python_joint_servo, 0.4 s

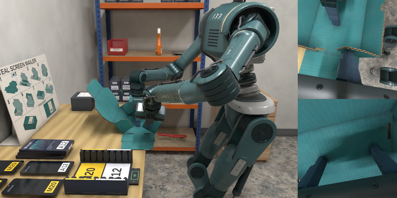R joints 39 10 -58 84 38 -98 55, 430 -29 795, 0 0 -100, 1 -100 0, 89. L joints 52 55 -86 111 77 -40 -42, 383 113 832, 11 -58 -81, -99 0 -14, 0. Torso joints 436. Base. Camera 364 1082 1252, 1 -95 -30, -100 -2 0
right.servo_j([0.675, 0.178, -1.014, 1.471, 0.656, -1.709, 0.955])
right.gripper.move(0.089)
left.servo_j([0.911, 0.960, -1.495, 1.944, 1.342, -0.705, -0.741])
left.gripper.move(0.000)
torso.move(0.436)
base.move(0.000, 0.000, 0.000)

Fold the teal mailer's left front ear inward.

right.servo_j([0.665, 0.175, -1.023, 1.444, 0.649, -1.684, 0.947])
right.gripper.move(0.090)
left.servo_j([0.905, 0.804, -1.507, 1.880, 1.368, -0.788, -0.627])
torso.move(0.435)
